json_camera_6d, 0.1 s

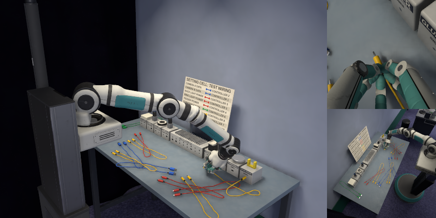R 252 327 1704, -37 57 73, 48 79 -37, 6, tips 0 -10 146, 10 -3 147, 8 9 146, -8 9 146, -11 -3 147. Base. Camera 1748, 0 -94 -34
{"arm": {"position": [0.252, 0.327, 1.704], "rotation": [0.793, -0.214, 0.571, 0.484, 0.791, -0.375], "gripper": 0.006, "thumb": [0.000, -0.010, 0.146], "index": [0.010, -0.003, 0.147], "middle": [0.008, 0.009, 0.146], "ring": [-0.008, 0.009, 0.146], "little": [-0.011, -0.003, 0.147]}, "base": [0.000, 0.000, 0.000]}

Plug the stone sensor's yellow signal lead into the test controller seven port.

{"arm": {"position": [0.252, 0.299, 1.694], "rotation": [0.792, -0.214, 0.571, 0.484, 0.791, -0.375], "gripper": 0.000, "thumb": [0.000, -0.006, 0.144], "index": [0.003, -0.001, 0.142], "middle": [0.003, 0.004, 0.142], "ring": [-0.003, 0.004, 0.142], "little": [-0.003, -0.001, 0.143]}, "base": [0.000, 0.000, 0.000]}
